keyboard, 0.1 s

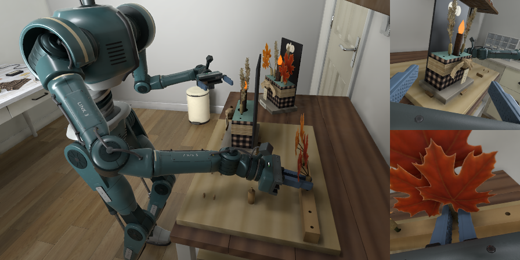R 260 465 493, 95 23 -22, -23 0 -97, 11. L 75 382 1022, 34 -1 -94, -94 1 -34, 110. Base. Camera 545, -3 50 86, 100 7 0

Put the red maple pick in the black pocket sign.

R> r8 x3
